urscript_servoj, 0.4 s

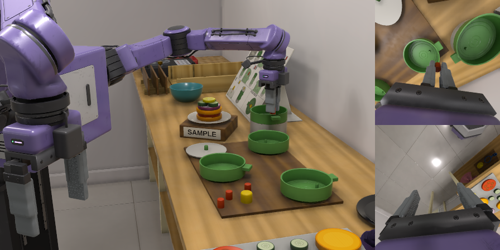R joints 150 0 -46 83 49 -91 -20, 468 -501 249, 0 0 -100, 0 100 0, 94. L joints 116 70 67 83 -44 -113 34, 522 468 125, 0 0 -100, 25 97 0, 16. Torso joints 675. Base. Camera 867 -954 543, -39 87 -31, 92 40 -3
servoj([2.6130, -0.0044, -0.8012, 1.4458, 0.8564, -1.5873, -0.3527]) # right
rq_move(0) # right
servoj([2.0276, 1.2155, 1.1619, 1.4511, -0.7756, -1.9638, 0.5931]) # left
rq_move(212) # left
set_torso([0.675])
set_base([0.000, 0.000, 0.0000])

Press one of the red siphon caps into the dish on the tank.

servoj([2.6121, -0.0036, -0.8014, 1.4450, 0.8561, -1.5868, -0.3532]) # right
servoj([1.9780, 1.3070, 1.2233, 1.3100, -0.8127, -2.0139, 0.2272]) # left
rq_move(255) # left
set_base([0.000, 0.000, 0.0004])
